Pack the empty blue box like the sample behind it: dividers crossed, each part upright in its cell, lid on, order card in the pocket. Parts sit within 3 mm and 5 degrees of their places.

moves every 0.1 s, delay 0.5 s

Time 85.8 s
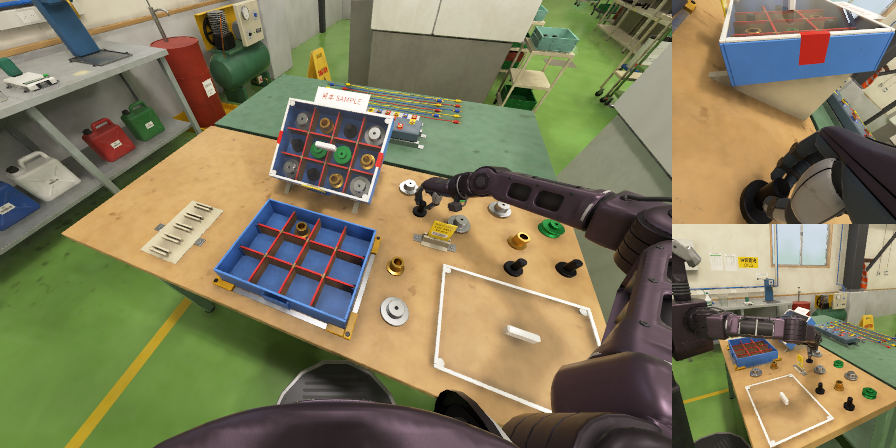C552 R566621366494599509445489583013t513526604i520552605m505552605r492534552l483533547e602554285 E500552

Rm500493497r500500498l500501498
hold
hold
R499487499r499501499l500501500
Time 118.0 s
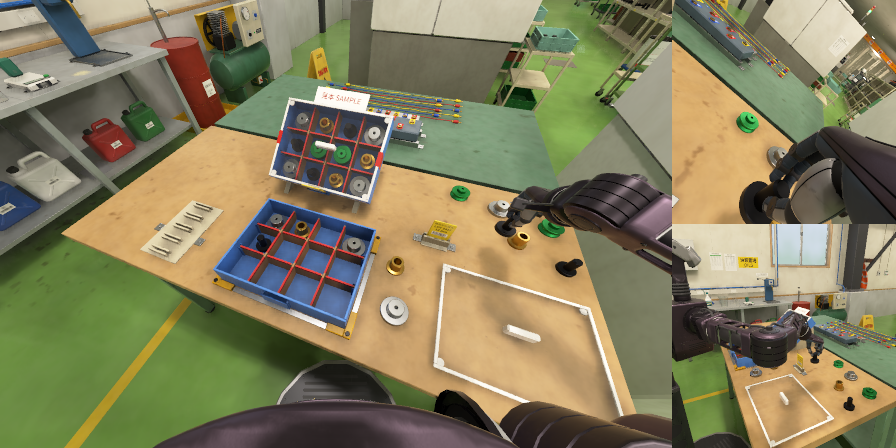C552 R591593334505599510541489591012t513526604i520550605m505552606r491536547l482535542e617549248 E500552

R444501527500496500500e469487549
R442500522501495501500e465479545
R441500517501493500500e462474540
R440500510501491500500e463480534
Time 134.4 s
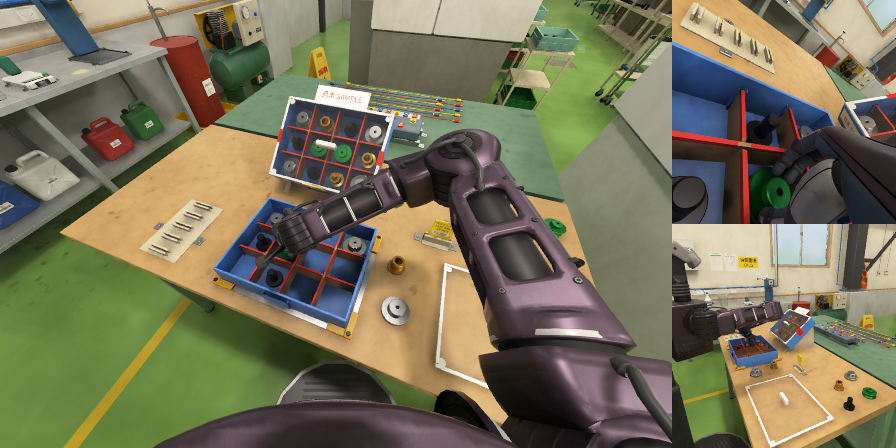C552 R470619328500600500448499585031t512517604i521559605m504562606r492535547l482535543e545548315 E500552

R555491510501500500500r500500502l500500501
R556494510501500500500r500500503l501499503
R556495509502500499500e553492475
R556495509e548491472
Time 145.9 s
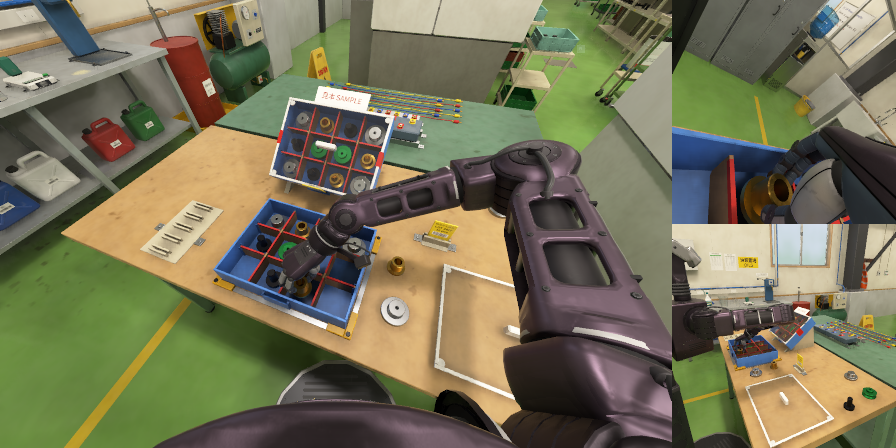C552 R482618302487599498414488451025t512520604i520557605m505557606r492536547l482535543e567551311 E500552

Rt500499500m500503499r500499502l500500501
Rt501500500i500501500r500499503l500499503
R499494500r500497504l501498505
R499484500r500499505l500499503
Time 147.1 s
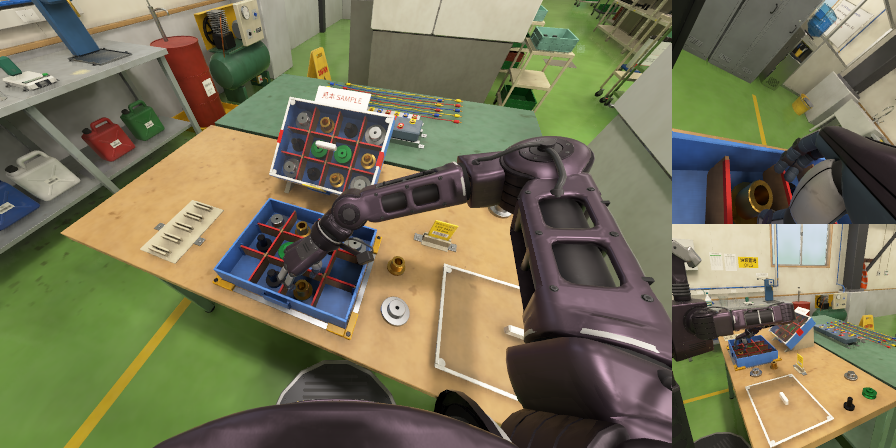C552 R485608305486599499411488455036t512515604i520563605m505564605r492534554l482533547e573542308 E500552

R543504535500521499500
R543503535500521500500e521502481
R544503534500521500500l501500501e518499482
R544503532500520499500
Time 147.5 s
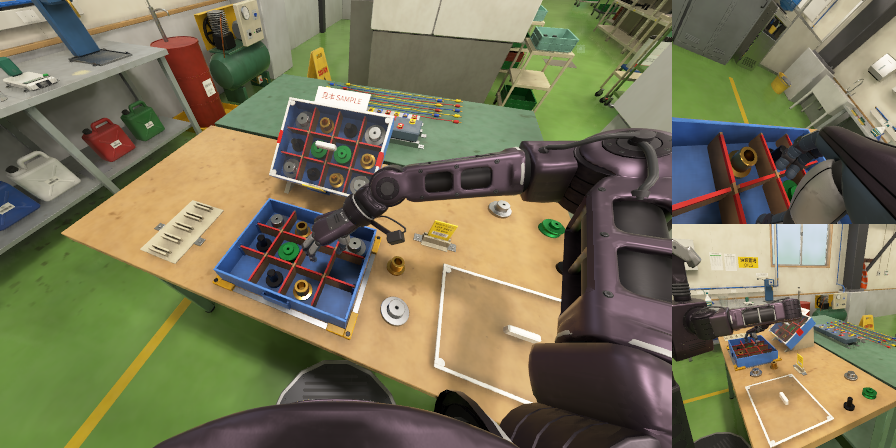C552 R500604318486599503403487479043t512511604i520567605m505567605r492534555l482533549e587542299 E500552

R545503531500521499500
R547503529500521499500
R547504526501521499500
R548504524501520499500
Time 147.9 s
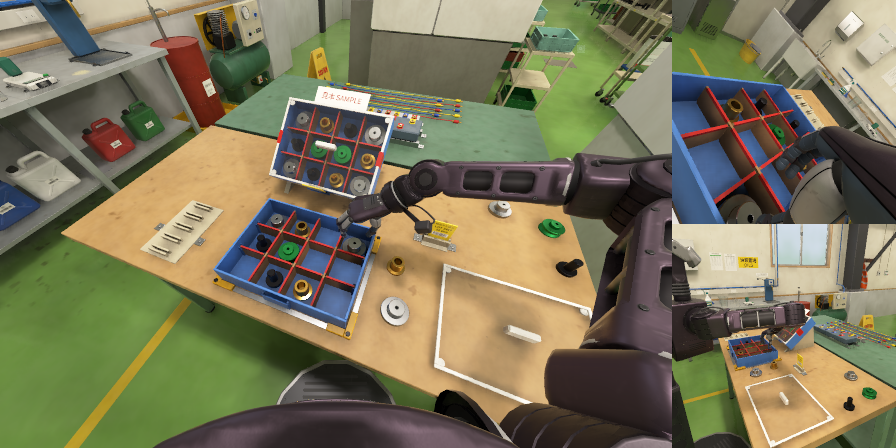C552 R520605334488599506401487512043t512511604i520567605m505567605r492534555l482533550e596543291 E500552

R548503522500520500500e509500488
R549503521500521500500
R550502519500521499500
R551503517500521499500
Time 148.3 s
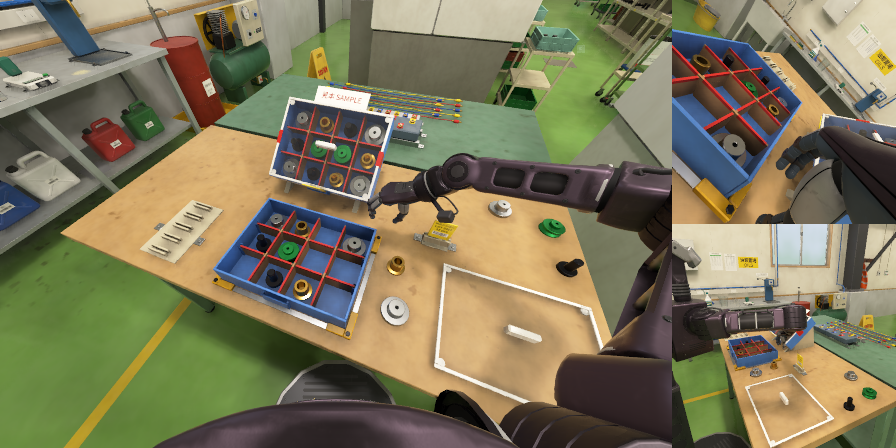C552 R537606344490599508407488536043t512511604i520567605m505567605r492534555l482533550e602544285 E500552

R552503515501521499500
R553503514501521499500
R553503511500521499500e505500491
R554503510500521500500
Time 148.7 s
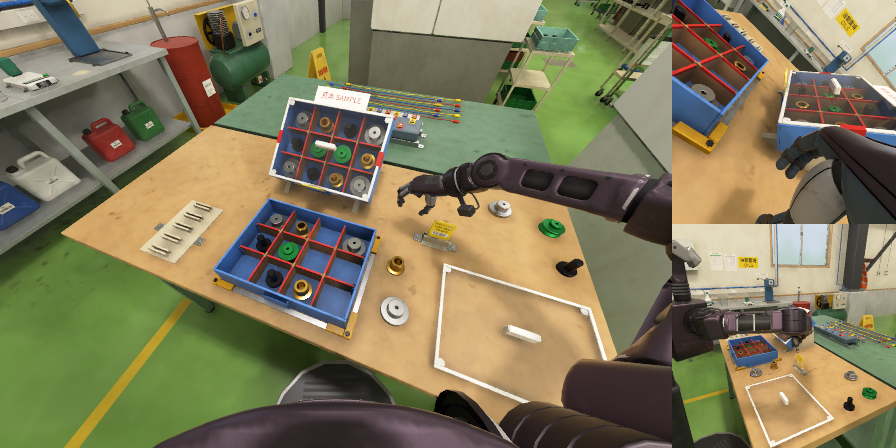C552 R559608354494599511423488563043t512511604i520567605m505567605r492534555l482533550e606544280 E500552

R554503509500521500500
R555503508500521499500
R556503507500521499500
R555503507500520499500
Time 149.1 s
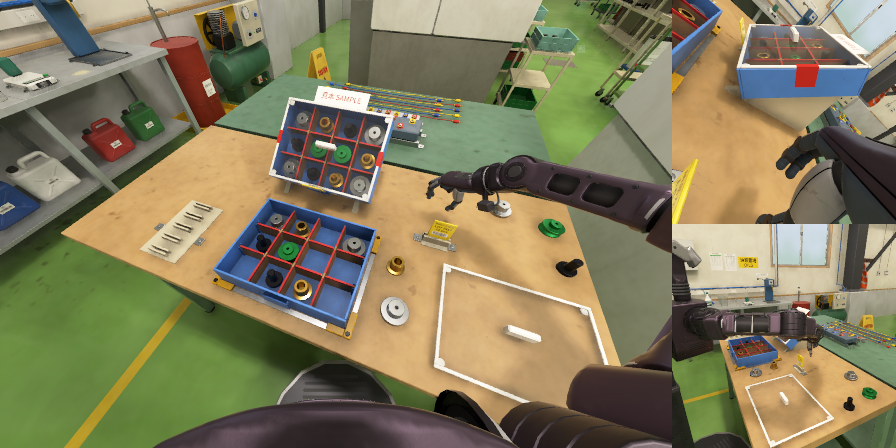C552 R577610360497599512441488580043t512511604i520567605m505567605r492534555l482533550e608546276 E500552

R554504507500520499500
R552504508500520499500
R544506507501517499500
R532509505501512499500
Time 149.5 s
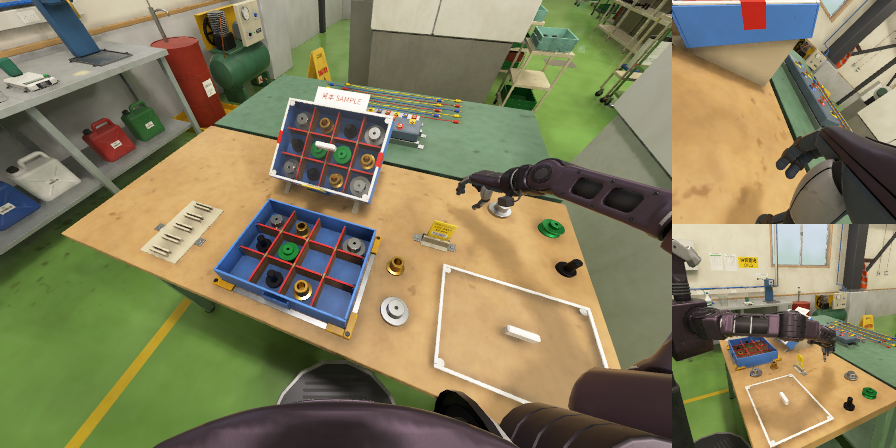C552 R600611363501599512466489593043t512511604i520567605m505567605r492534555l482533550e609547274 E500552

R518509502500507499500
hold
R500500500500501500500
hold
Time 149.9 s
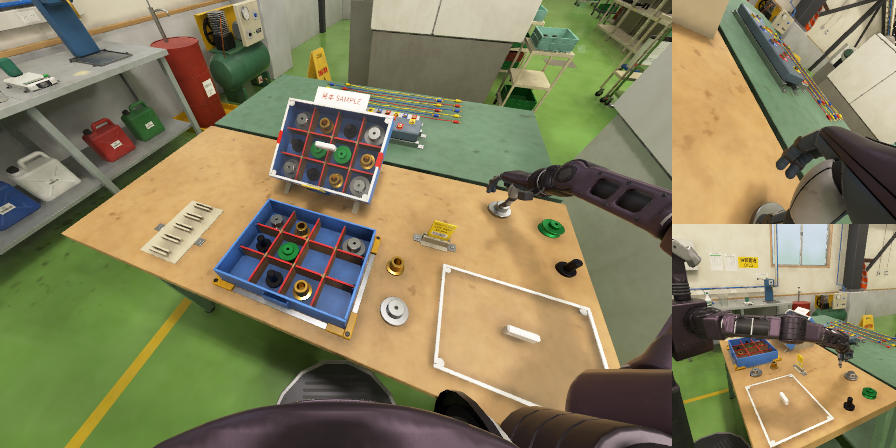C552 R621613366504599511493489599043t512511604i520567605m505567605r492534555l482533550e607551278 E500552

hold
hold
hold
hold
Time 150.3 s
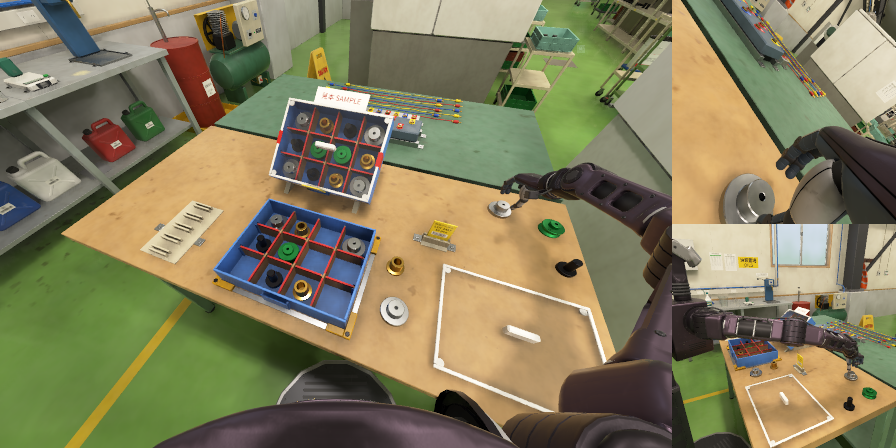C552 R628616367505599511501489599043t512511604i520567605m505567605r492534555l482533550e606554280 E500552

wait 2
R497506499
R497513499t500505500i500495500m500495500
R497518499
R498517499t500505500i500495500m500495500
R499511499t500504500i500496500m500495500
Rt500504500i500496500m501500500
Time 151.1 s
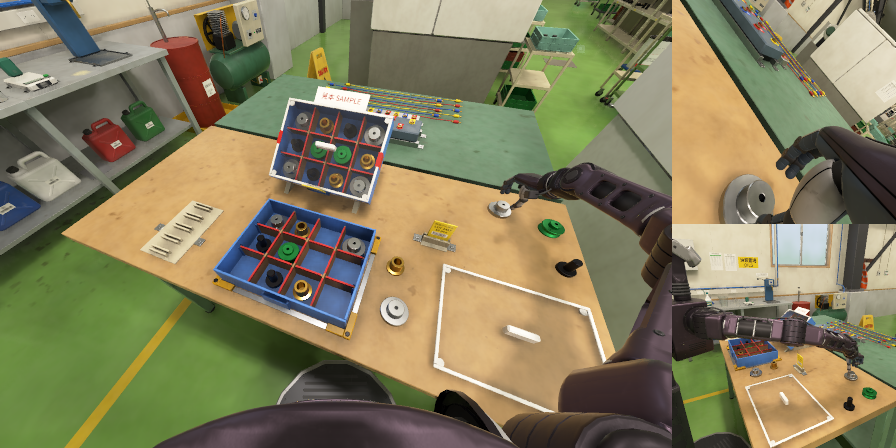C552 R628617367505599511502489599043t512511604i520567605m505567605r492534555l482533550e605554280 E500552

Rt501500500i500501500m500499500
Rt501508499i499497500m500496499r500500499l500500499
Rt501516496i499493498m500491497r500500497l500500498
Rt501519495i499491498m500490497
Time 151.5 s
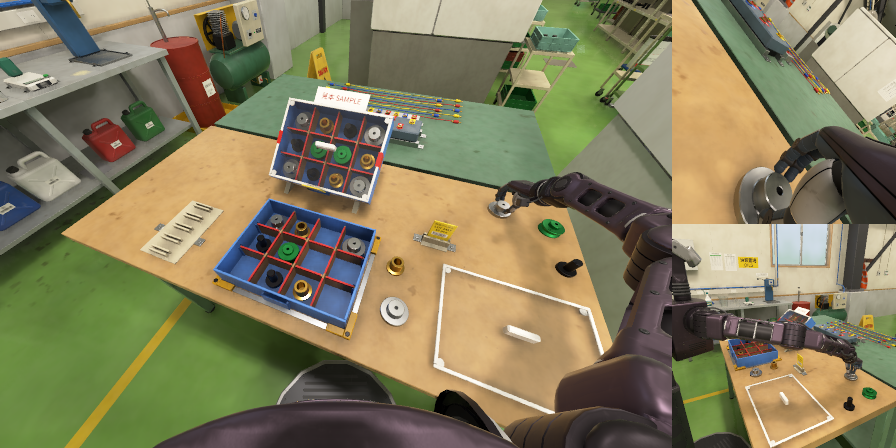C552 R628624367505599511502489599032t512516604i520561605m505562606r492534555l482533550e604558281 E500552

Rt501520495i499490498m500489497l500500498
Rr500500498l501500498
Ri499490498r500500498
R498492499t502520494m499488496r500500498l500500498
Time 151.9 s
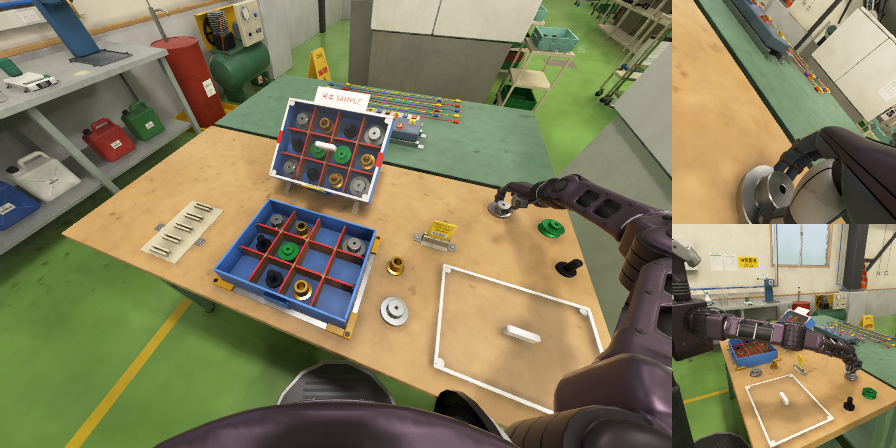C552 R628624367505599511502489599030t513518604i520561605m505561605r492534554l482533549e604559281 E500552

R497482499t502521494i499490498r500500498l500500498e503484496
R490468498i499489498r500500498e508473491
R477459494501499500500r500500498l500501498e512469484
R462460491500497500500e513473478
R449472489500496500500e512486479
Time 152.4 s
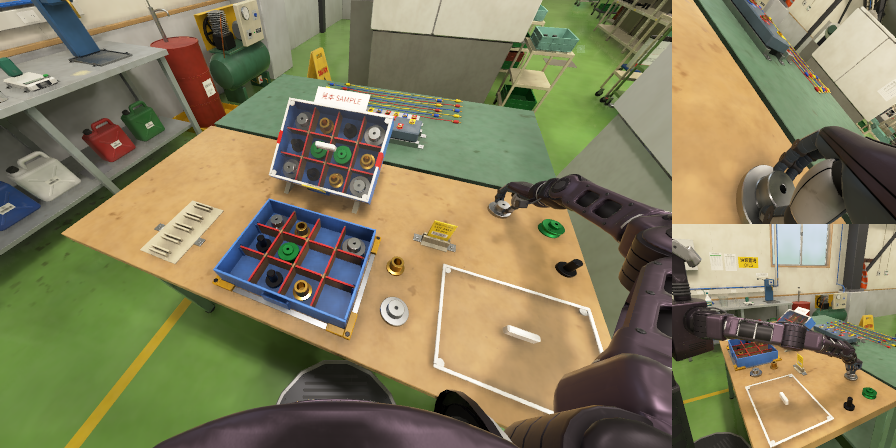C552 R628623367505599510502489599029t513518604i520560605m505561605r492534551l483533546e604558281 E500552

R441485489500495500500t501522493i498491497r499501499l500501499e509497484
R439492490501495500500
R440495489500495500500
R438496489500495500500
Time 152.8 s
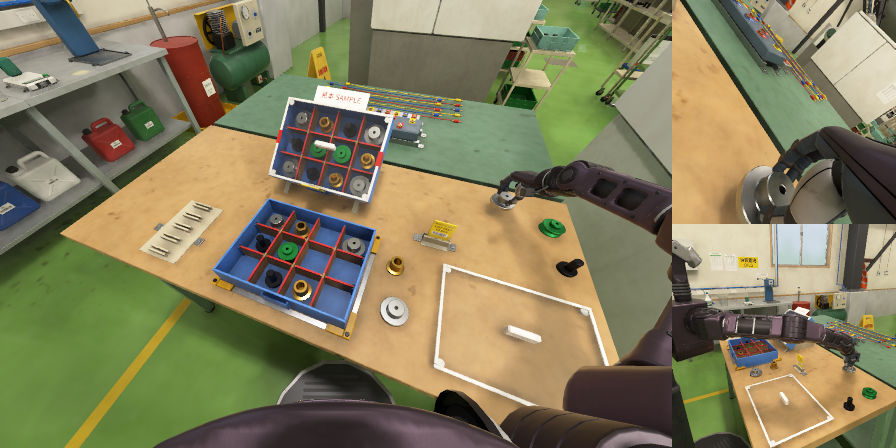C552 R620610366505599511500489599029t513518604i520559605m504560605r492534549l482534544e608547276 E500552

R438496489500495500500i499490498r500501499
R438496489500495500500
R439496488500495501500
R440496487500496501500e490497517
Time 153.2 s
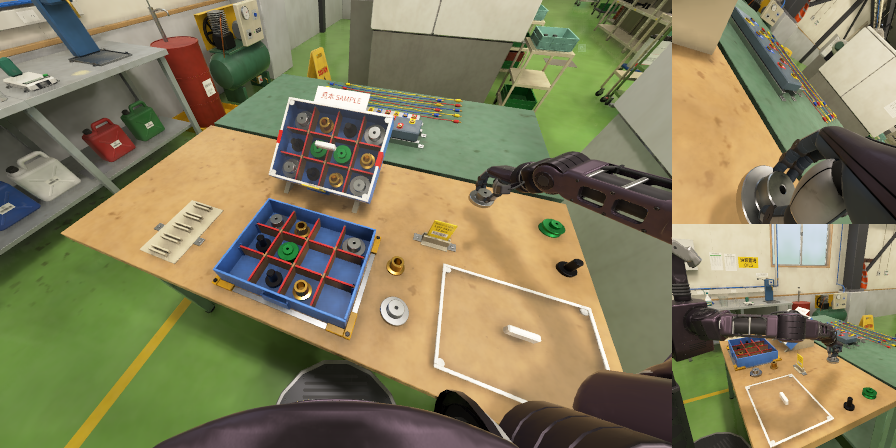C552 R594606361505599512492489599029t513519604i520560605m504560605r491535548l482535543e610545271 E500552

R439496487500495500500e487496521
R439496486500495500500e485497523
R439497485500495500500e482499525
R440497484500495500500e480499526
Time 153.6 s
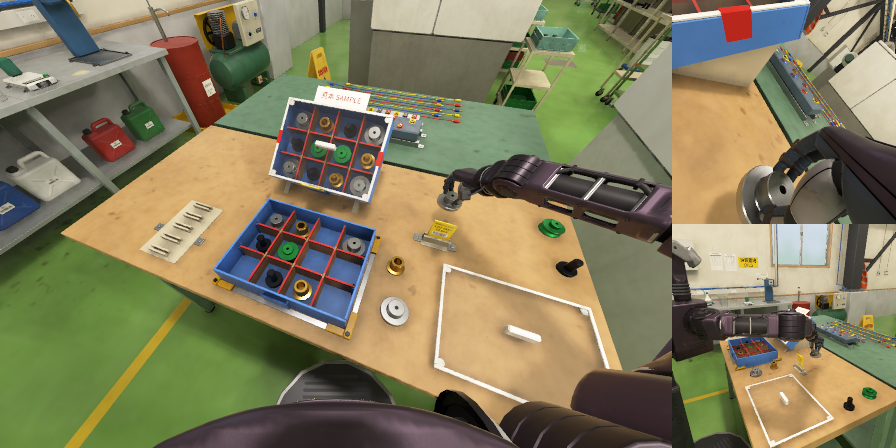C552 R574606358504599512487489598029t513519604i520560605m504560605r491535547l482535543e609545274 E500552

R441496484500495500500e476499528
R441495483500495501500e474499528
R441496482500495501500t500521494m501488496r500501500e470499529
R442496481500495500500e467499529
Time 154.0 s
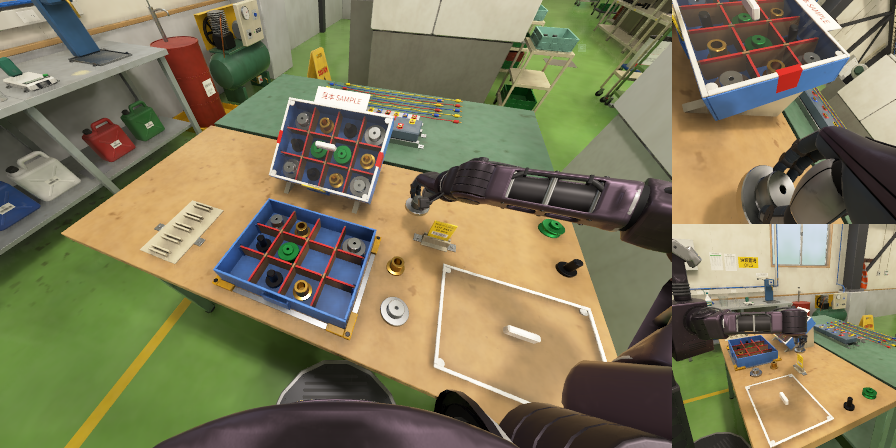C552 R547605352503599512480489597029t513519604i520560605m504560605r491535547l482535543e603544283 E500552

R442496481500495500500e462495529
R442497480500495500500e457495528
R442496479500495500500e454496526
R442496478500495500500e448492524
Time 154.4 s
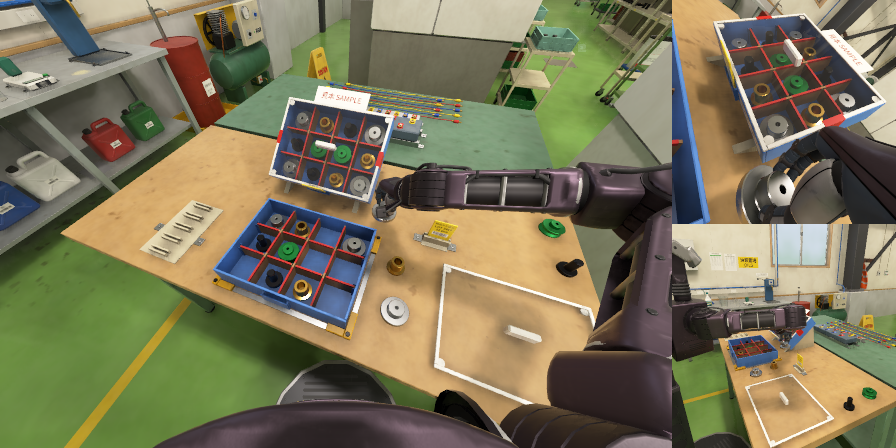C552 R527604347502599512474488596029t513519604i520560605m504560605r491536547l482535543e593544295 E500552

R442496477500495500500e443480520
R442496477500495500500e438475515
R443496477500495500500e437476509
R444496477500495500500e440484505
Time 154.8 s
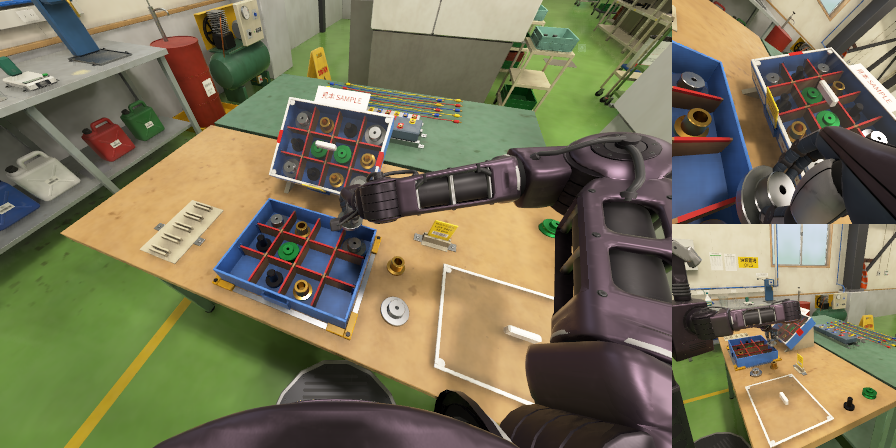C552 R504603339501599513468489594029t512518604i520559605m505561606r492536547l482535543e576543306 E500552

R444496477500495500500e443494502
R443496476500495501500e446508500
R444497476500495501500e453525500
R447499477500495500500e458536499
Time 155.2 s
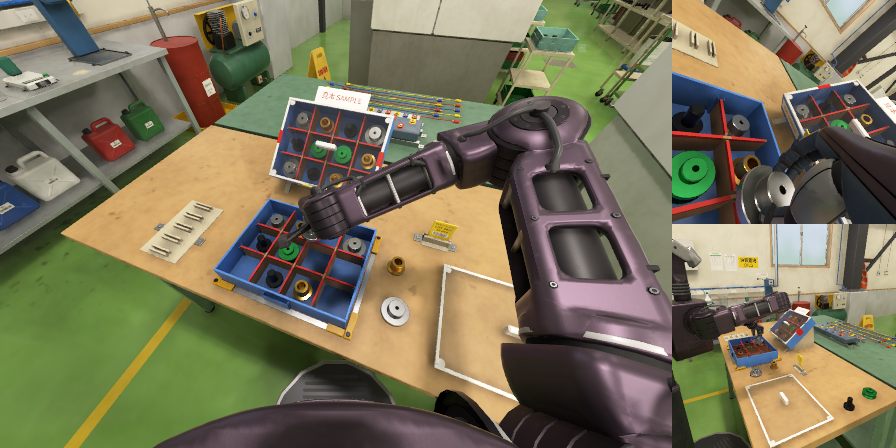C552 R482602331501599512462489592029t512518604i520559605m505560606r492536547l482535543e553535313 E500552

R455503481500496500500e465533497
R468508487e474527496
R482508492501498501500e485519497
Re494510500
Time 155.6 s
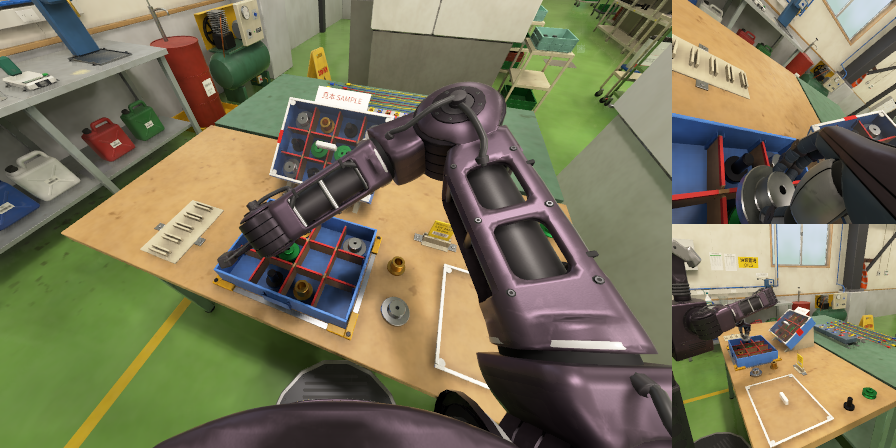C552 R460602322500599512456489589029t512518604i520559605m505560606r492536547l482535543e532537314 E500552

R499500498
hold
hold
Rt502522494
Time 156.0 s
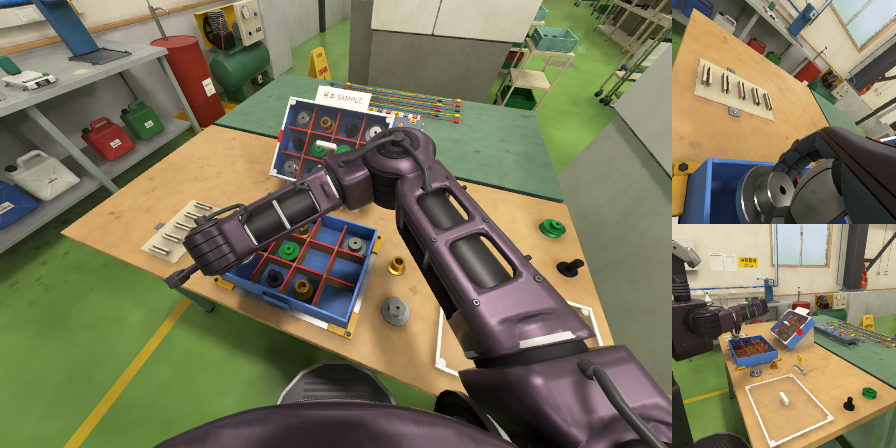C552 R446605317500599512452489587029t512518604i520559605m505561606r492536547l482535543e521549312 E500552

hold
R502499499
hold
hold
hold
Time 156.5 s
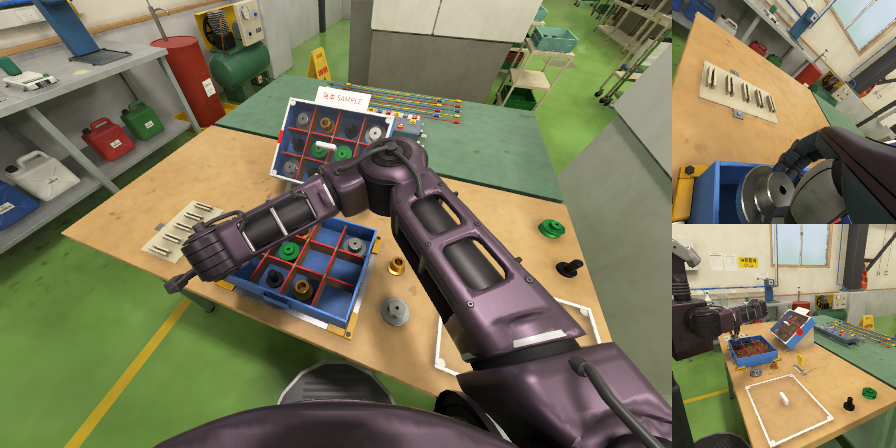C552 R445605316499599513452488587029t512518604i520559605m505560606r492536547l482535543e521550312 E500552

R499508498
R498519498
R498528498e498527498
R499531498e500533497
R500526499e502529497
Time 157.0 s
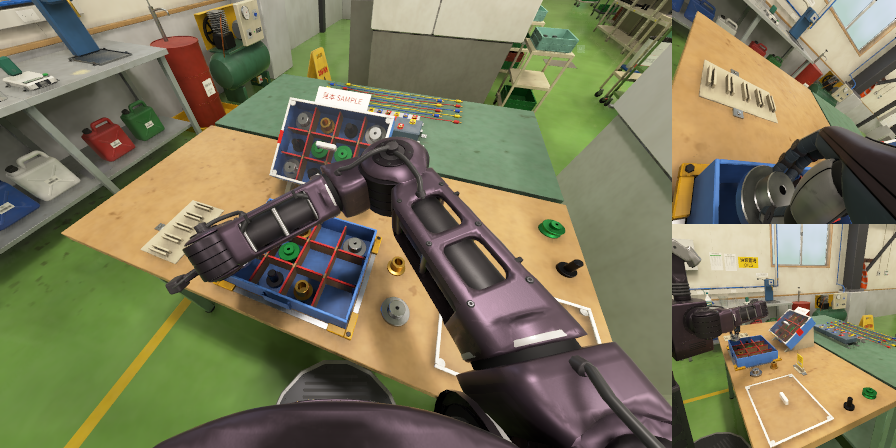C552 R446605316499599513452488587029t512518604i520559605m505560606r492536547l482535543e521550312 E500552

R500519499t502517496i499493498m500491497e501520497
R500512499t501506499i500497499m500497499e502514498
R500508499t500499500i500501500m500501500e501511498
R500504499t499497500i500503500m500503500
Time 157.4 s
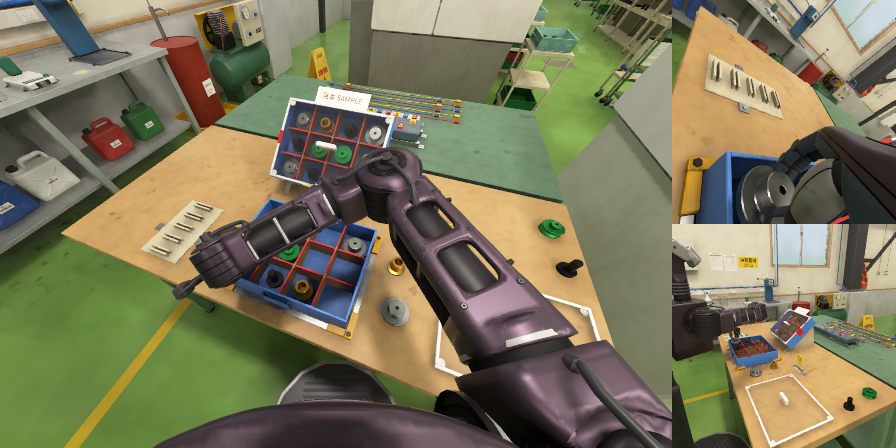C552 R445613316499599513452488587029t512518604i520559605m505560606r492536547l482535543e521559312 E500552

Rt499496500i500505500m500505500
Rt500496500i499505500m500505500r500498502l500500502
Rt500498500i499503500m500502500r500498505l500499503
Rr500498505l501498505
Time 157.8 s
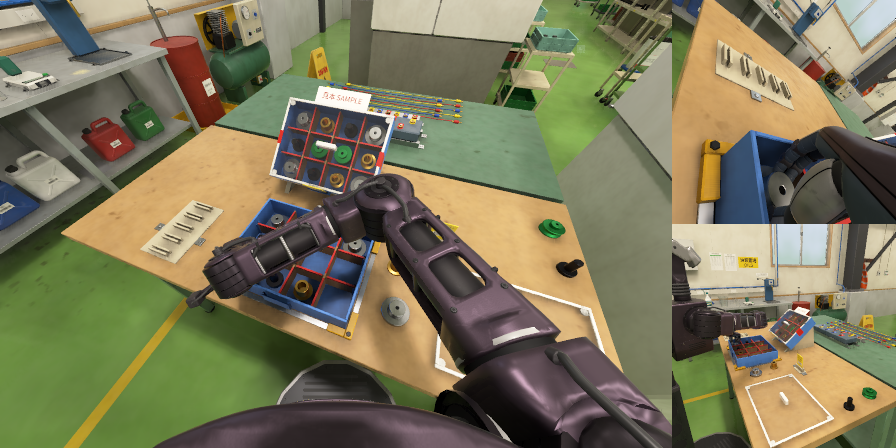C552 R445622316499599513452488587031t513517605i521560605m505561606r492536547l482535543e521566311 E500552

R500494499m500499500r500500502e498493501
R500483499t500501500r500500502l500500502e498482503
R501469499500501500500l500500501e498465505
R502455500r500499502l500500502e500454505
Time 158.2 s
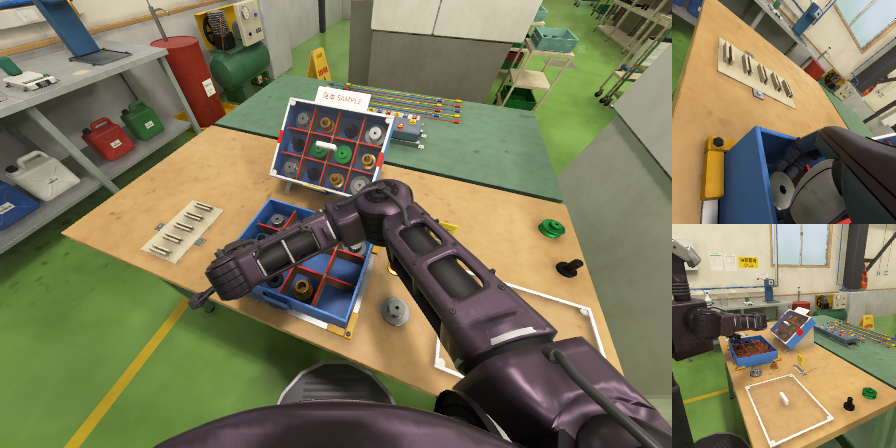C552 R445622316499599513452488587040t512513605i520565605m505566606r492535548l482535544e521566311 E500552

R510449502500502500500r500500502
R523451505500505500500e517445503
R538465508500508500500t500505500i500495501m500494500r500500501e527449502
R549482510500510500500i500495501r500500501e534460501
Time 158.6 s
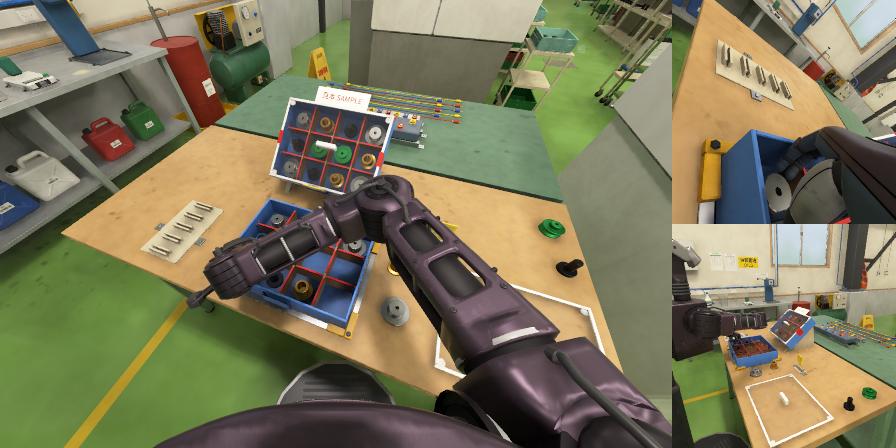C552 R445616316499599513452488587039t512513605i520565605m505566606r492534553l482533548e520560312 E500552

R555495511499512500500i500495500e538466499
R557501512499512500500t501507499i500496499m500496499e534464494
R558502513500512500500t500501500i500499500m500500499e532461490
R557502513500512500500e530464488
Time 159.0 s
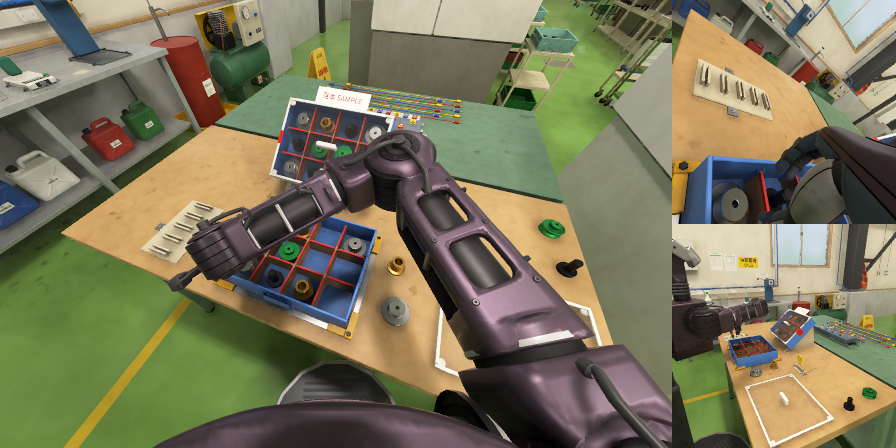C552 R454598318499599513457488590037t512515605i520564605m505564606r492534555l482533550e527539313 E500552

R557502512500513500500i500501500m500501500e534477490
R557503512500513499500e536483490
R557503512500512500500e536486488
R557503511500512500500e540492488
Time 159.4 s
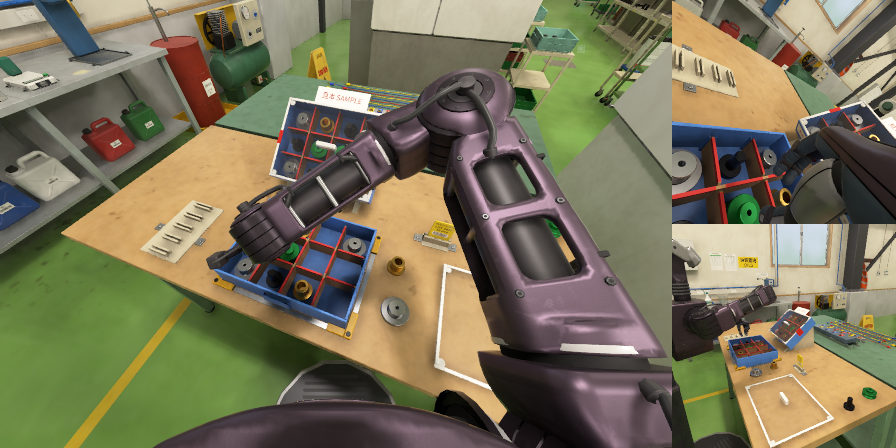C552 R476597323500599513472488595025t513521604i520559605m505558605r492534555l482533550e540525311 E500552

R557502510500512500500
R557503509500512499500
R557503508500512500500
R557503506500513500500
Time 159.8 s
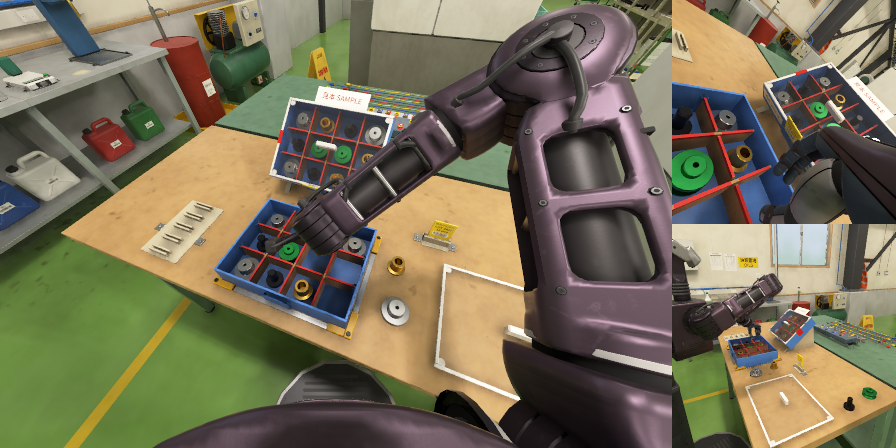C552 R499598328502599513489488599028t513519605i520560605m505560605r492534555l482533550e554517307 E500552

R557502504500513500500
R557502502500512500500
R557502501500512500500e553523464
R558502500500512500500e550530460
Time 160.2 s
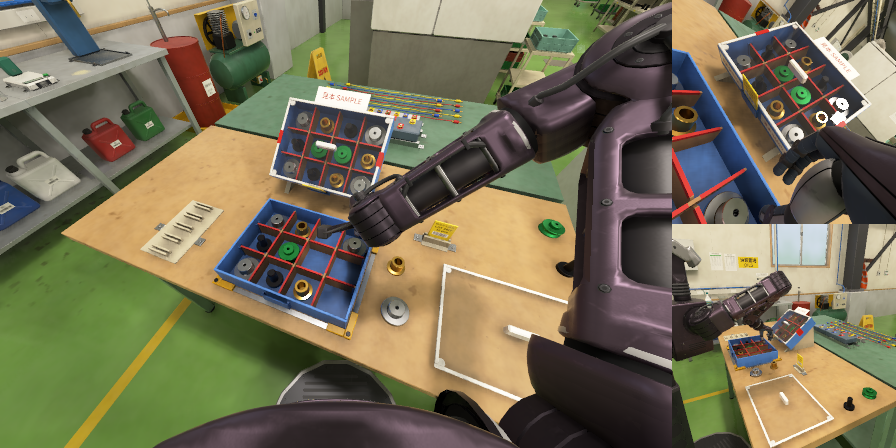C552 R522600332503599512505488599028t513519605i520560605m505560605r492534555l482533550e573518301 E500552

R559503498500513500500e548535455
R558503496500513499500e540536454
R557503495500513499500e536536451
R557502494500512500500e528533450
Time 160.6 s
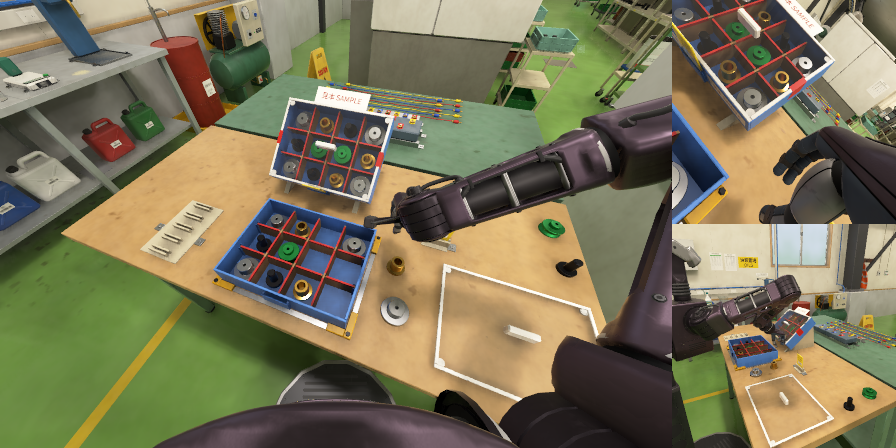C552 R542601333504599511520488597028t513519605i520560605m505560605r492534555l482533550e593524289 E500552

R557502493500512500500e523530450
R558503491500512500500
R558503489500513500500
R557502488501513500500
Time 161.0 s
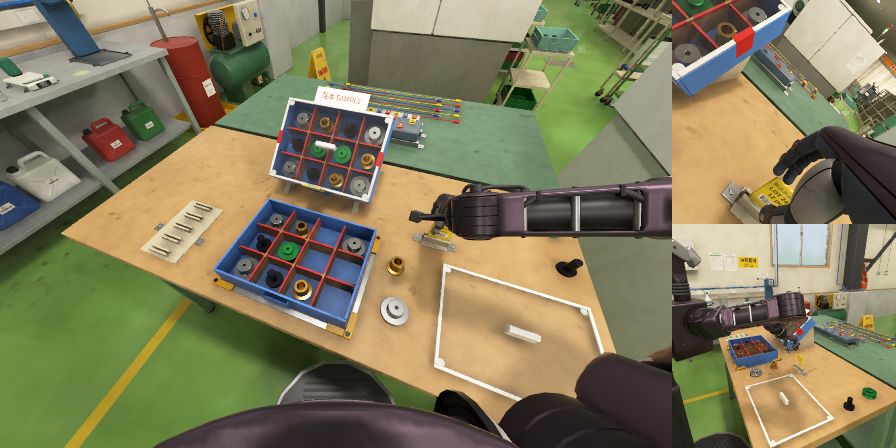C552 R565602332506599510536488592028t513519605i520560605m505560605r492534555l482533550e610538271 E500552

R556502487501512500500
R556503487500512500500
R556503487500512500500
R557502488500512500500
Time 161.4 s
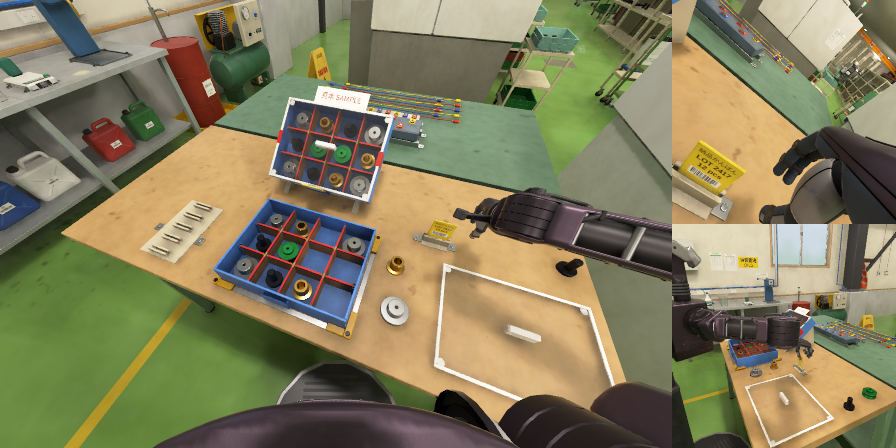C552 R591603329507599509553489584028t513519605i520560605m505560605r492534555l482533550e617548252 E500552

R556502488500512500500
R557502488500513500500
R554505488500512499500
R549509489500511499500
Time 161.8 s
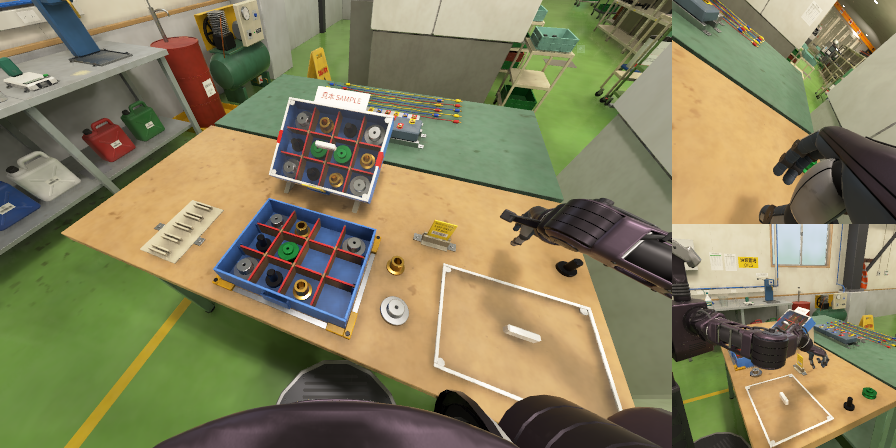C552 R614604324507599508566489574028t513519605i520560605m505560605r492534555l482533550e618553239 E500552

R538514492500508499500
R523518495500505500500
R510516498
R503508499500501499500
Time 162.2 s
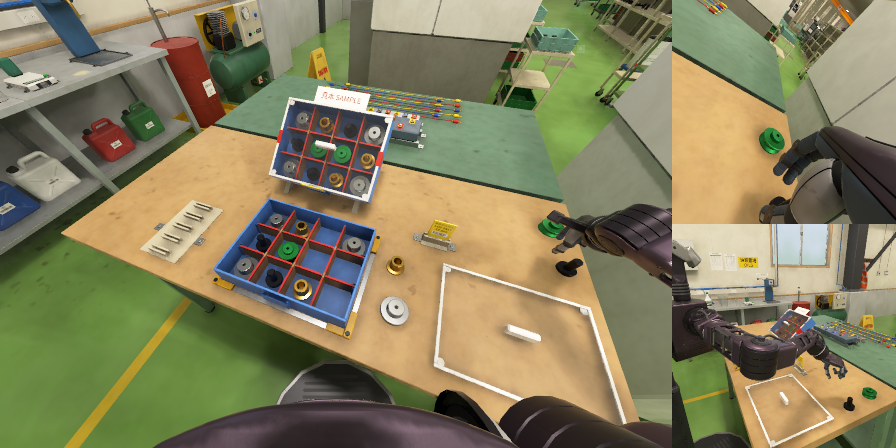C552 R634605319508599506577490564028t513519605i520560605m505560605r492534555l482533550e618555233 E500552

R500502500
hold
hold
hold
